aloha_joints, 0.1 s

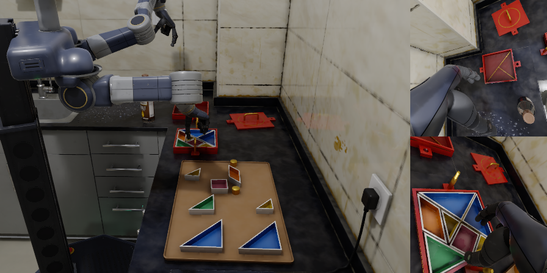R joints 25 92 -111 98 52 -52 72, 511 -32 71, -1 -1 -100, 94 34 -1, 63, tips 16 8 125, 24 86 125, 7 86 126, -10 40 66, -21 39 60. L joints -6 111 68 58 -84 -110 -51, 515 379 381, -38 -1 -93, -93 -2 38, 96, tips 15 10 124, 24 -101 125, 6 -104 125, -10 -40 68, -21 -39 61. Torso joints 551. Base. Camera 26 -1188 684, 37 81 -45, 91 -41 0
[-0.109, 1.937, 1.180, 1.007, -1.468, -1.928, -0.886, 1.00, 0.015, 0.010, 0.124, 0.024, -0.101, 0.125, 0.006, -0.104, 0.125, -0.010, -0.040, 0.068, -0.021, -0.039, 0.061, 0.443, 1.608, -1.938, 1.711, 0.905, -0.902, 1.252, 0.65, 0.016, 0.008, 0.125, 0.024, 0.086, 0.125, 0.007, 0.086, 0.126, -0.010, 0.040, 0.066, -0.021, 0.039, 0.060, 0.551, 0.000, 0.000, 0.000]

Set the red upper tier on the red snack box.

[-0.134, 1.889, 1.167, 1.061, -1.467, -1.889, -0.772, 0.78, 0.015, -0.003, 0.124, 0.024, -0.088, 0.126, 0.006, -0.091, 0.125, -0.010, -0.040, 0.066, -0.021, -0.039, 0.060, 0.435, 1.692, -1.878, 1.635, 1.222, -0.958, 1.024, 0.65, 0.016, 0.008, 0.125, 0.024, 0.086, 0.125, 0.007, 0.085, 0.126, -0.010, 0.040, 0.065, -0.021, 0.039, 0.060, 0.551, 0.000, 0.000, 0.000]
